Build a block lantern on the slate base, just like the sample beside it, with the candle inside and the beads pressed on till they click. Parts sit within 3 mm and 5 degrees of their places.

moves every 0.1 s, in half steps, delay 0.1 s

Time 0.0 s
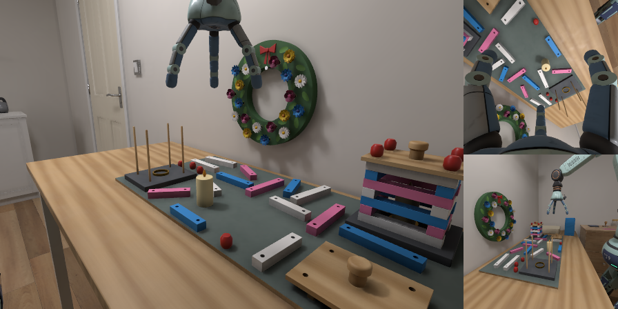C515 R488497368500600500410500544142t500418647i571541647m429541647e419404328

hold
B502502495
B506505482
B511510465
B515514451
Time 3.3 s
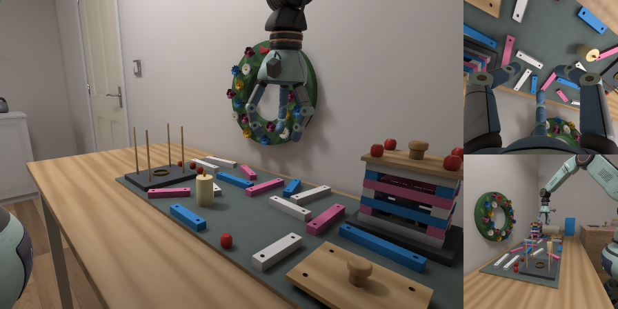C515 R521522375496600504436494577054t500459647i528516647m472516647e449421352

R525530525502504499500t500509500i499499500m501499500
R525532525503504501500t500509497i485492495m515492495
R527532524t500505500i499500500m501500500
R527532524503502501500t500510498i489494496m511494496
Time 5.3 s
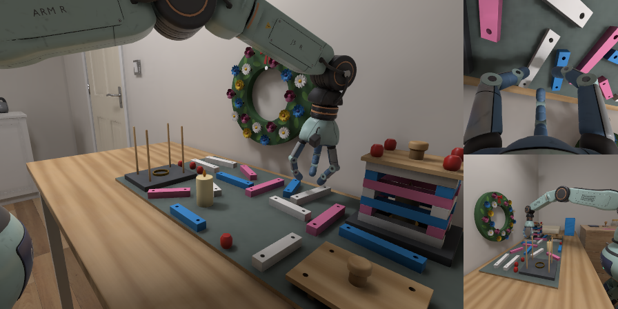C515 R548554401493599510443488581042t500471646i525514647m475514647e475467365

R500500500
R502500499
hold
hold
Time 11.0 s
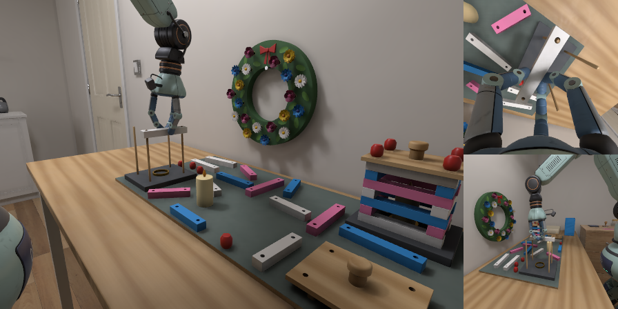C515 R450533429488599494432496573014t500472647i508505646m494505646e424417376

R500582500
R499566498t500507498i499496499m501496499
R500540500t500503499i500498499m500498499
R500518500t500499500i501501500m499500500
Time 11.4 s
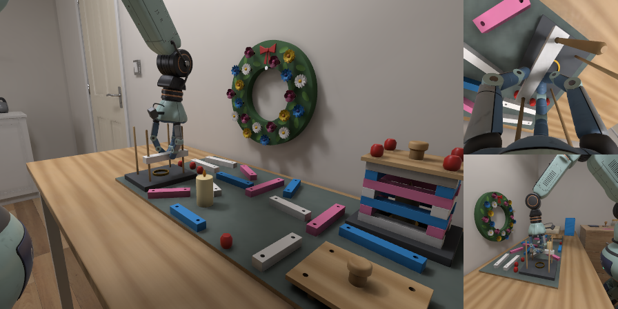C515 R450549428488599494432496573015t500472647i508505646m493505646e428424382

Rt500497500i503502500m497502500
Rt500495500i505502500m495502500
Rt500489499i520510500m479511500
Rt500493500i517509501m481509501
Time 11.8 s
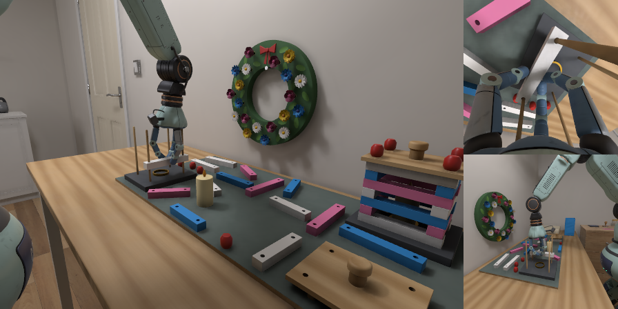C515 R450550428488599494432496573023t500467647i511507646m490508646e428424382

Rt500500499m486507501
Rt500507500
R500496500500502500500t500507500
R500472500500506500500
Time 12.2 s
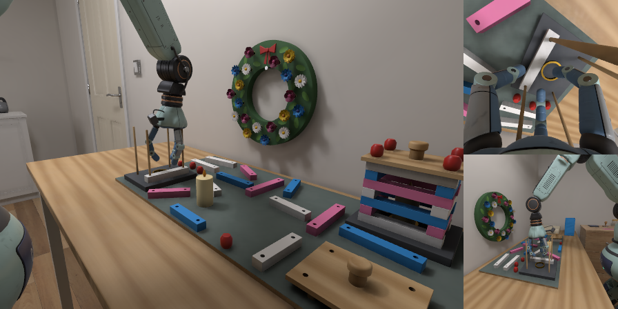C515 R450550429488599494432496574048t500466646i527516646m473516647e428423382

R500444500502512499500
R500422500502524499500
R500412500502534499500
R505408504504538500500
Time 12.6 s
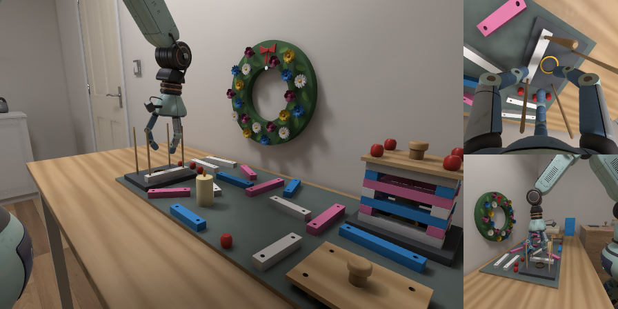C515 R450537429488599497443496582046t500469647i527516647m473516647e424416374

R509410509504538500500
R520420523503536498500
R531436540503536498500
R544472554502538499500
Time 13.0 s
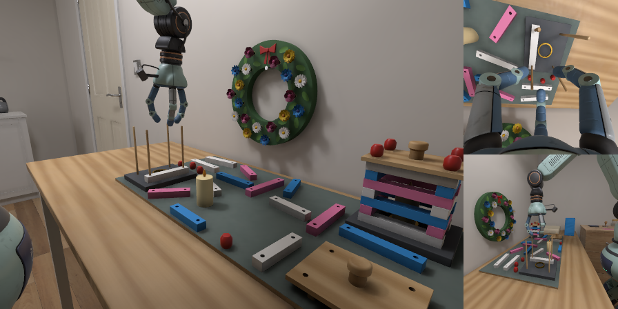C515 R454519432490599503468494595046t500469647i527516647m473516647e421412368

R552510560502538499500
R552538560503538496500
R548550558504538495500
R546558554504538495500
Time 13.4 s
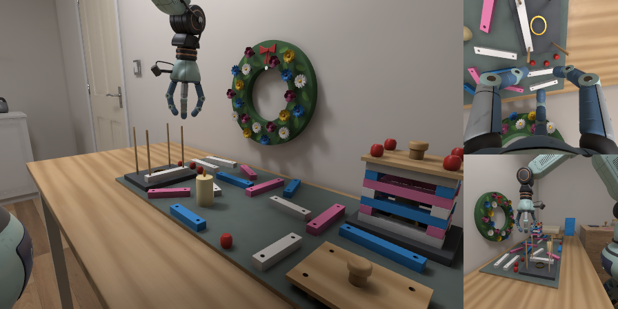C515 R464522445493600507496493600046t500469647i527516647m473516647e427420378

R545562553504538495500
R544564554503538496500
R543562552503536496500
R543564552502536495500
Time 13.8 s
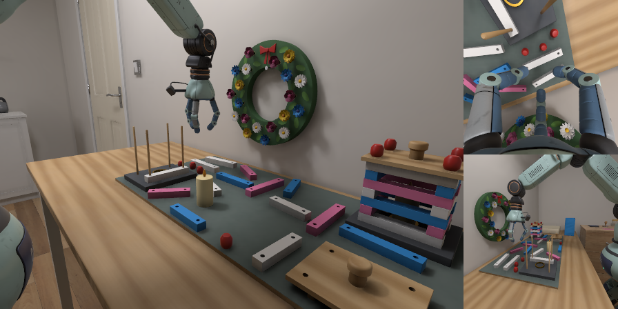C515 R474535457498600510525491597046t500469647i527516647m473516647e434433389

R543562552503538494500
R541562553503538494500
R542560550502536495500
R534550541501530497500
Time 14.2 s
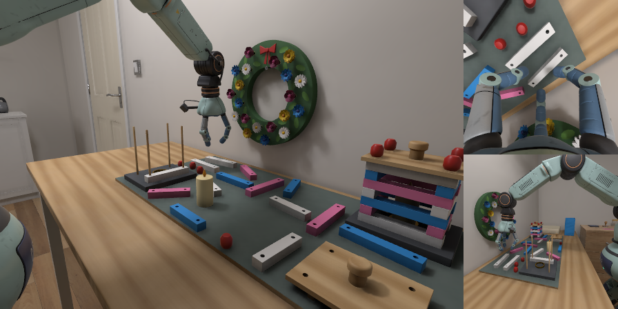C515 R484548468504599510550489586046t500469647i527516647m473516647e439449398

R524538530501522497500
R511520517503512496500
hold
hold
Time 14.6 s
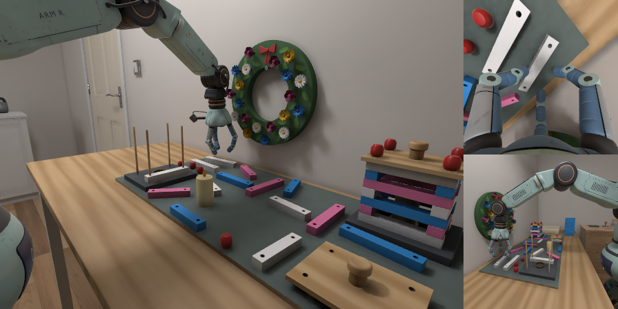C515 R488554473507599509561488578046t500469647i527516647m473516647e441456401

hold
hold
R507528496
R512554493t500505500i496497500m505497500
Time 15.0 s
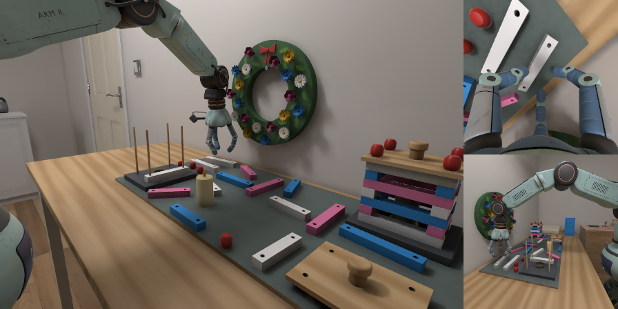C515 R488555473508599510561487578046t500469647i527516647m473516647e441457402

R510550494
R503530498t500505500i496497500m505497500
R500514500t500505500i496498500m505497500
Rt500505500i496498500m505497500
